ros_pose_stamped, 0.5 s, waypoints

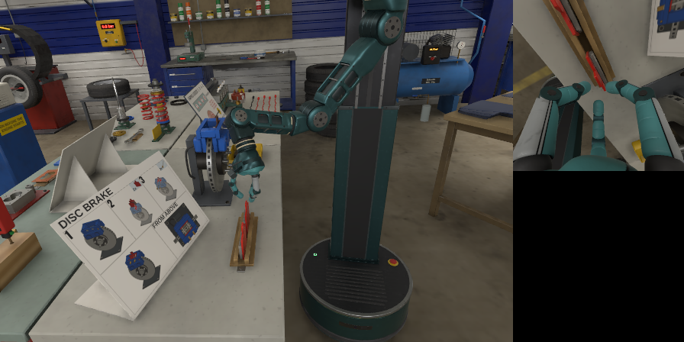R 390 -393 130, -3 -10 -99, -73 -68 9, 28, tips 0 -23 153, 19 11 152, -20 11 152. Base. Camera 1235 -139 656, -86 -22 -45, -22 97 -6
pose: {position: {x: 0.3895, y: -0.3932, z: 0.1302}, orientation: {x: 0.916, y: -0.397, z: 0.007, w: 0.050}}
gripper: {position: 0.0285}
thumb: {thumb_x: 0.0000, thumb_y: -0.0228, thumb_z: 0.1526}
index: {index_x: 0.0191, index_y: 0.0110, index_z: 0.1523}
middle: {middle_x: -0.0197, middle_y: 0.0114, middle_z: 0.1521}
base: {forward: 0.0000, left: 0.0000, turn_left: 0.000}

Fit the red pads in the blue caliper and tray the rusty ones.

pose: {position: {x: 0.4019, y: -0.3929, z: 0.1298}, orientation: {x: 0.906, y: -0.422, z: -0.001, w: 0.002}}
gripper: {position: 0.0286}
thumb: {thumb_x: 0.0000, thumb_y: -0.0225, thumb_z: 0.1529}
index: {index_x: 0.0193, index_y: 0.0114, index_z: 0.1524}
middle: {middle_x: -0.0199, middle_y: 0.0116, middle_z: 0.1522}
